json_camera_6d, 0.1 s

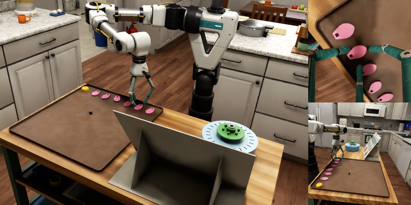R -76 -4 1366, -5 86 50, -100 -3 -5, 47, tips 0 -30 199, 26 15 199, -26 15 199. Base. Camera 728, 5 -86 -50
{"arm": {"position": [-0.076, -0.004, 1.366], "rotation": [0.031, 0.502, -0.864, -0.998, -0.030, -0.053], "gripper": 0.047, "thumb": [0.000, -0.030, 0.199], "index": [0.026, 0.015, 0.199], "middle": [-0.026, 0.015, 0.199]}, "base": [0.000, 0.000, 0.000]}

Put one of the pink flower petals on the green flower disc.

{"arm": {"position": [-0.077, 0.014, 1.377], "rotation": [0.031, 0.501, -0.865, -0.998, -0.030, -0.053], "gripper": 0.047, "thumb": [0.000, -0.030, 0.199], "index": [0.026, 0.015, 0.199], "middle": [-0.026, 0.015, 0.199]}, "base": [0.000, 0.000, 0.000]}
